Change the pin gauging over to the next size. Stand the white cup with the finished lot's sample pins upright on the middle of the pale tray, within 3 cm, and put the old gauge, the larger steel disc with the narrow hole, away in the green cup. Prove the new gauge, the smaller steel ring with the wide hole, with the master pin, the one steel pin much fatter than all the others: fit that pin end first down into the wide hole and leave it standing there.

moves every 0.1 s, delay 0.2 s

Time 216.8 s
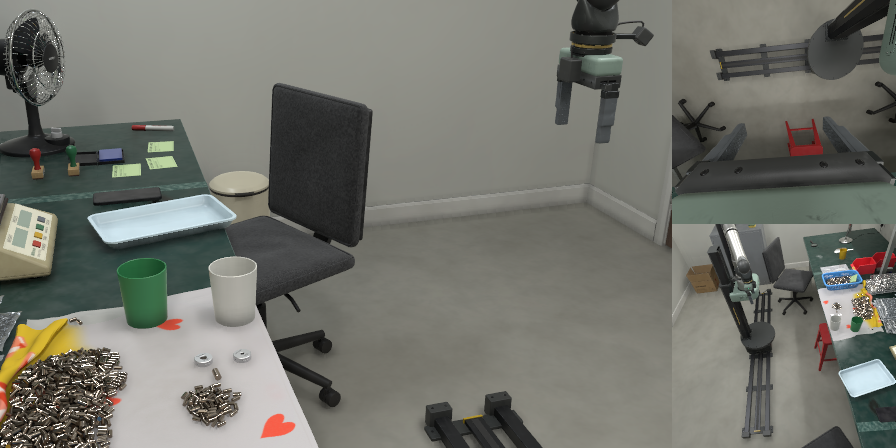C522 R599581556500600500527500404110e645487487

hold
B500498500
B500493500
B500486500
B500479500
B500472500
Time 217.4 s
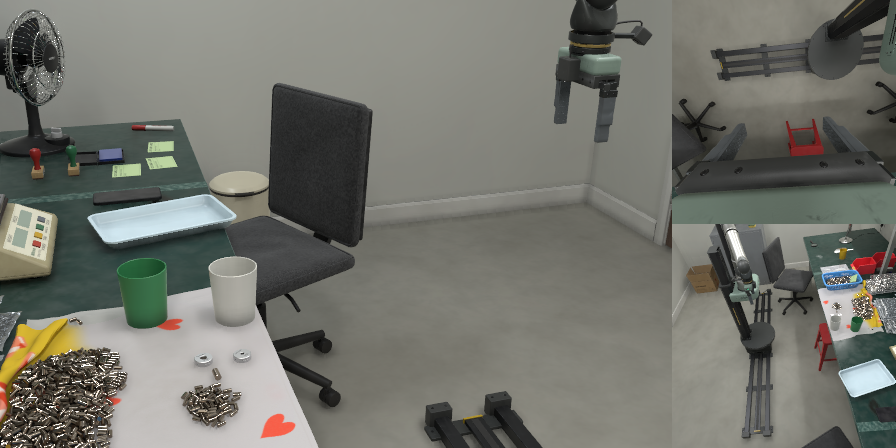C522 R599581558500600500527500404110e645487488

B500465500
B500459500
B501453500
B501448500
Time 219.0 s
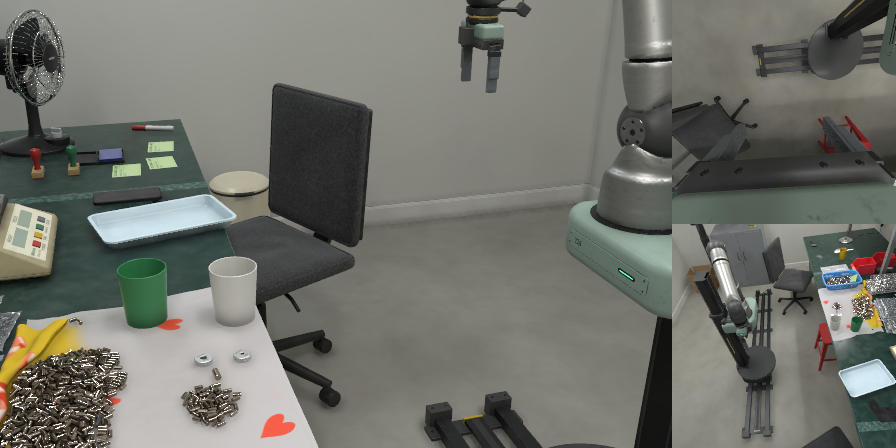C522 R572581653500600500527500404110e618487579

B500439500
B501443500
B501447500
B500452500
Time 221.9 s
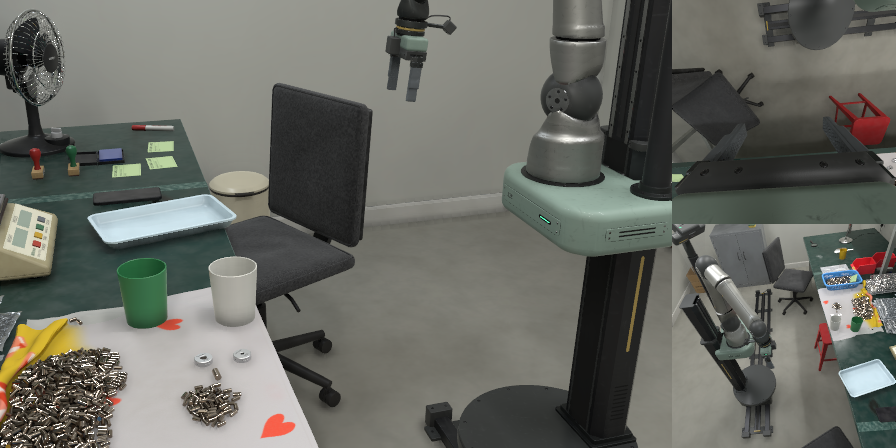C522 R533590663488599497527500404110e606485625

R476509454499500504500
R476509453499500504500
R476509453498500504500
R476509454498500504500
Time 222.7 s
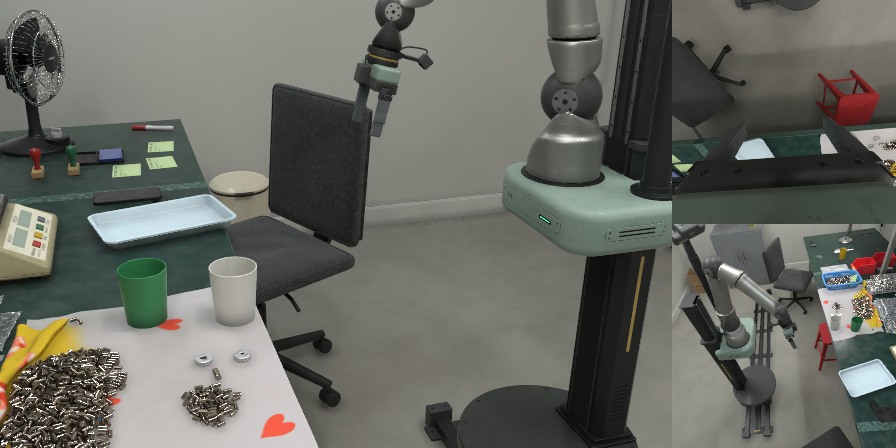C522 R512598622476597494527500404110e598486624

R476509454498500504500
R476509454499500504500
R477509453499500504500
R477508453498500504500
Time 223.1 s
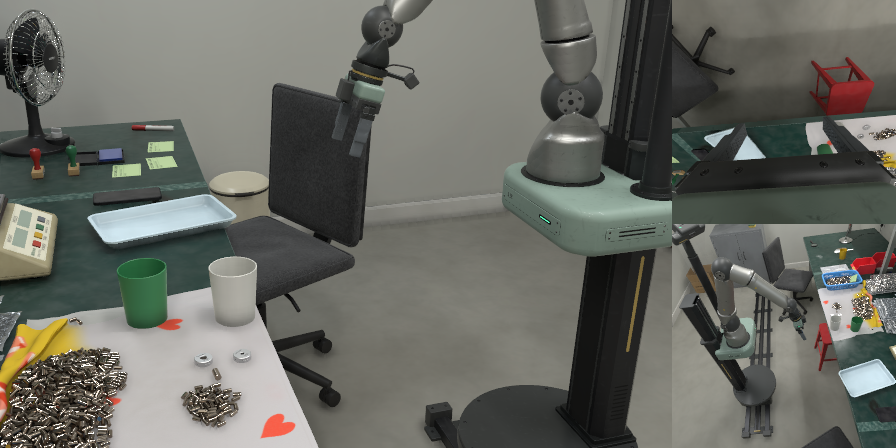C522 R501602602471595492527500404110e588488623

R476508454498500504500e473511486
R476509454499500504500e473512482
R476509453499500505500
R477508453499500505500
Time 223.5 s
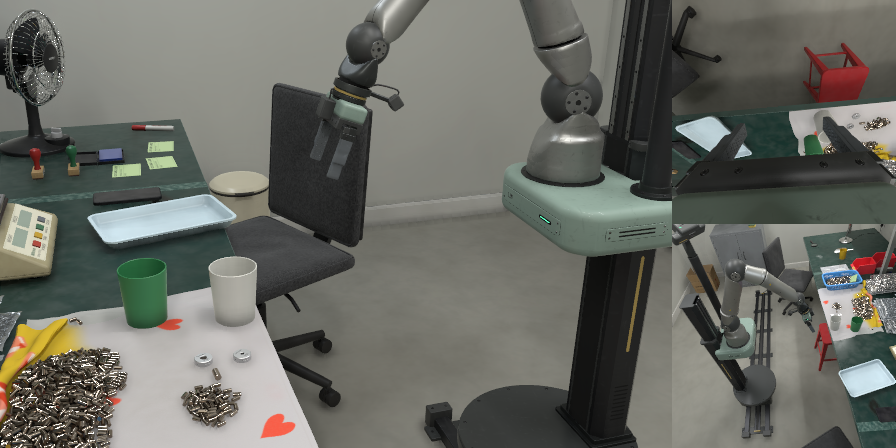C522 R491606581465593490527500404110e576492618

R478508455499500504500
R480507461499500503500
R484505468499500503500
R486504472499500503500
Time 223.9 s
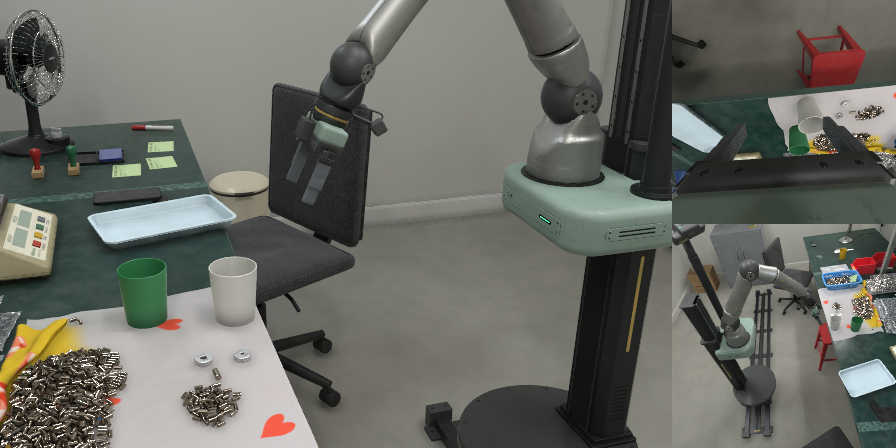C522 R481609561460591489527500404110e565498606

R487504475499500503500
R492503485
R498501496
hold
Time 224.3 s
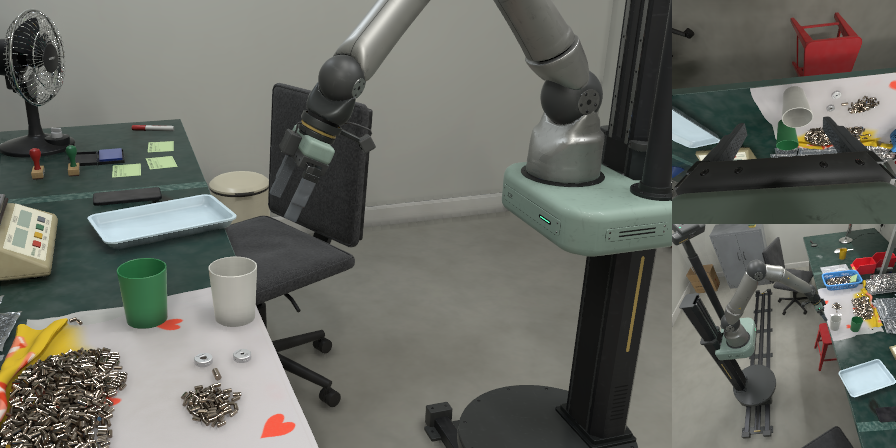C522 R475611549457589488527500404110e560504597

hold
R495507496500500501500
R489515492499501502500
R483525487499503504500
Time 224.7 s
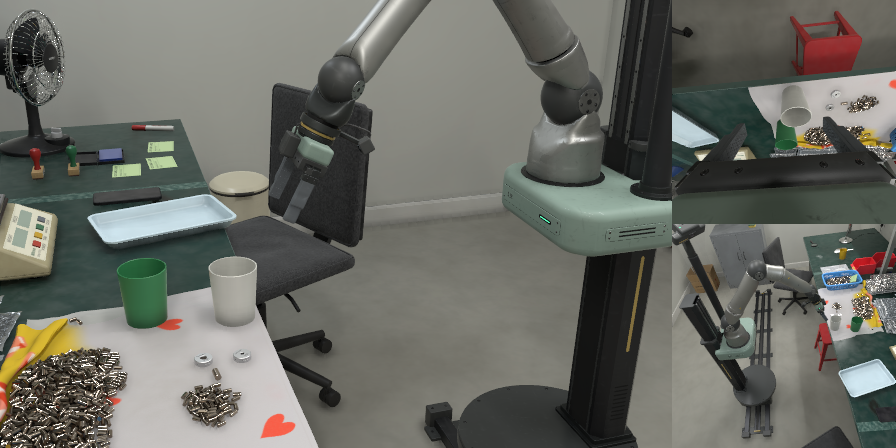C522 R474612549456589488527500404110e560504596

R479530484499504505500
R477534481499504505500
R476534483499503506500
R478532486499503505500
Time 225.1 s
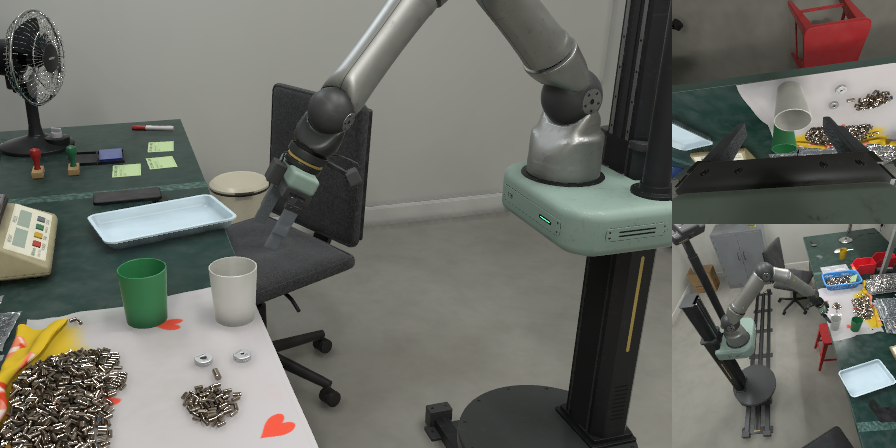C522 R466623543451586489523500403110e555512587

R479530489499502503500
R481527493
R483525496
R487520498
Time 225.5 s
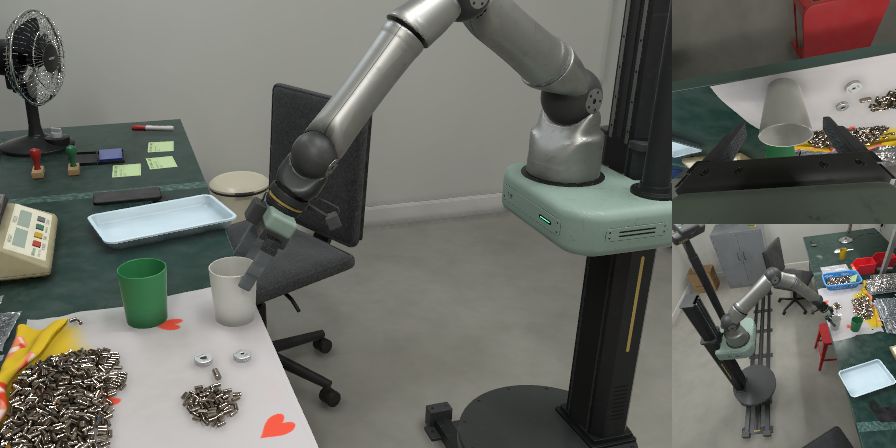C522 R457637537446583490519500402110e549526574

R490515499500500501500
R494508499
R498503499
R500501500
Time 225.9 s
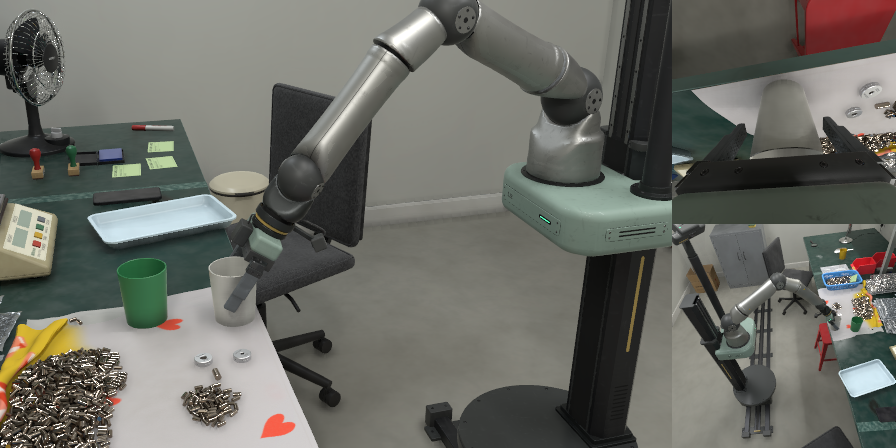C522 R451645536445583490519500402110e544535572

hold
hold
R500500500500500500464
hold
hold
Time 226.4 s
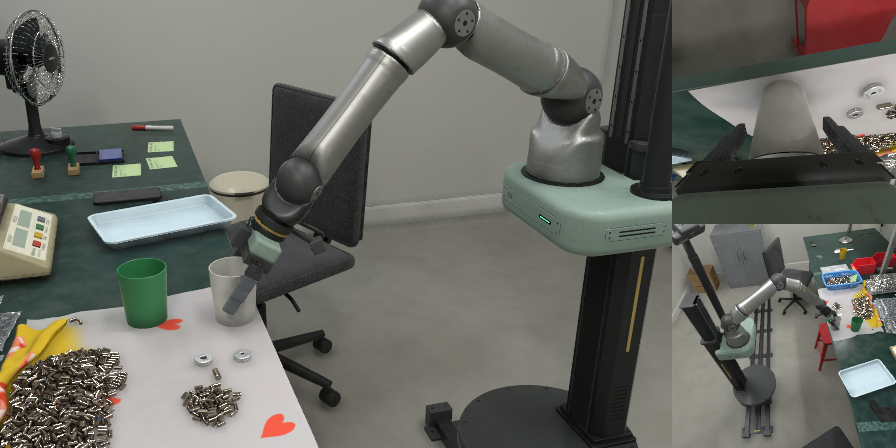C522 R451646536445583490519500402110e543536572

hold
R500495500
R500487500500500500496
R500479500
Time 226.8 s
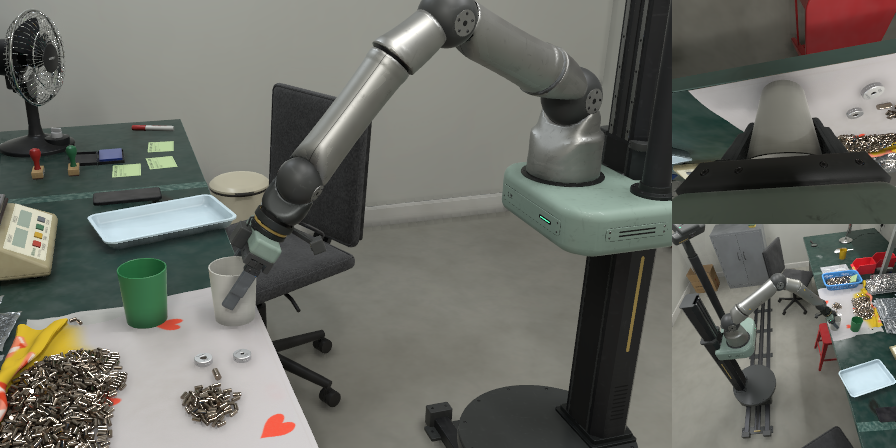C522 R451646536445583490519500402077e543536572

R500475500
R499479500
R500490500
hold
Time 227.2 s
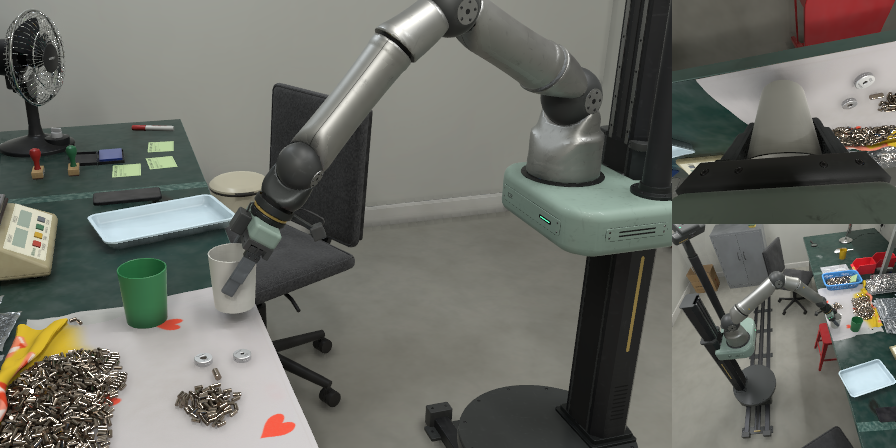C522 R451639536445583490519500402077e545531574

hold
hold
hold
hold
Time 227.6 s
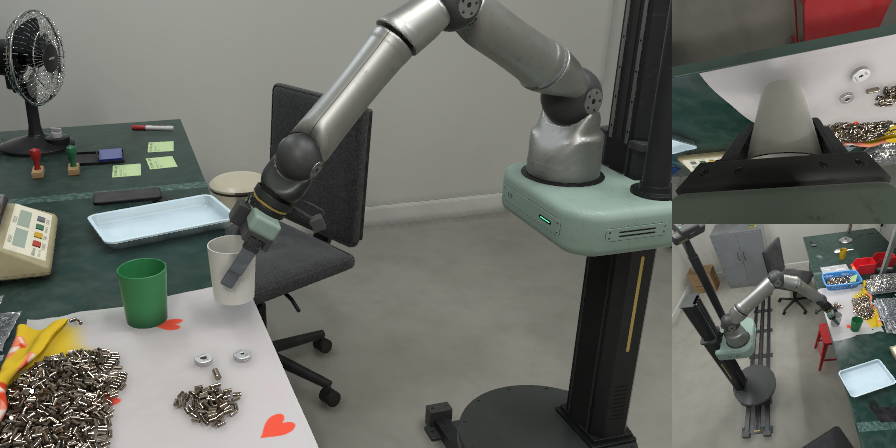C522 R451636536445583490519500402077e545530575

hold
hold
hold
hold
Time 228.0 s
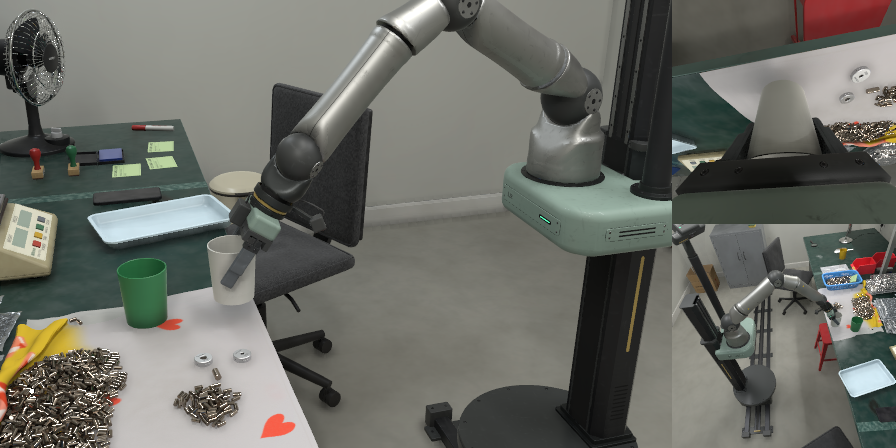C522 R451636536445583490519500402077e545530575

hold
hold
hold
hold
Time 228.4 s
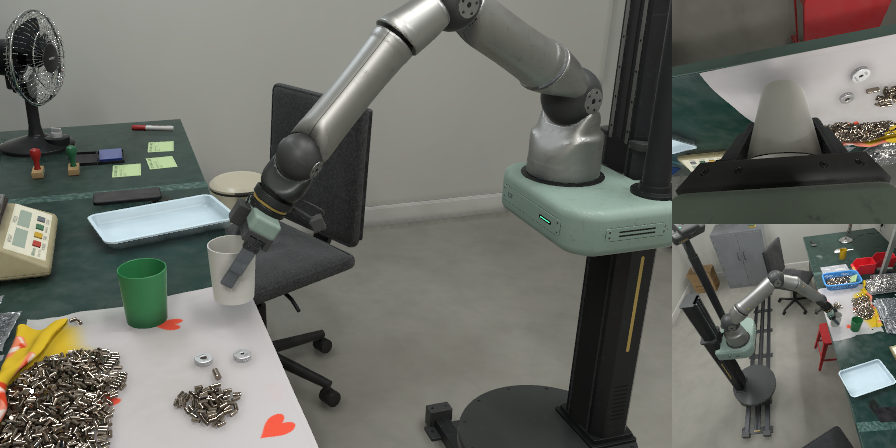C522 R451636536445583490519500402077e545530575

hold
R495497510500501500500
R489495521500502500500
R483493533500503500500
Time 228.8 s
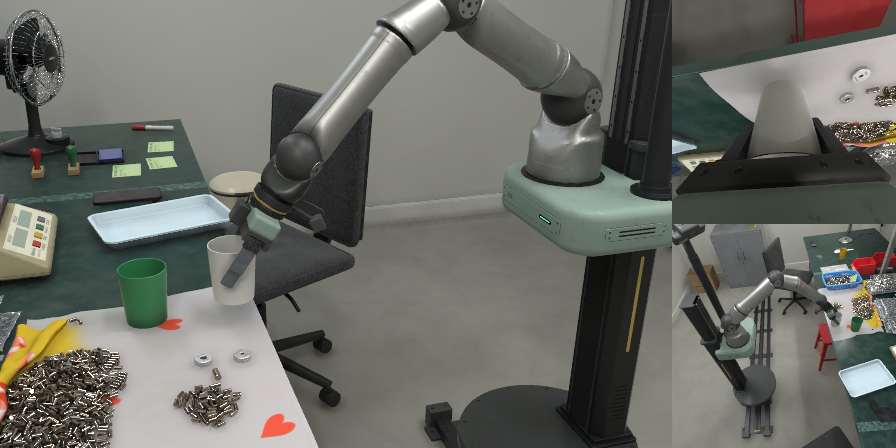C522 R451636536445583490519500402077e545530575

R480492540500503500500e486496531
R478493545499503500500e484498535
R476495547499504500500
R476498546500504500500
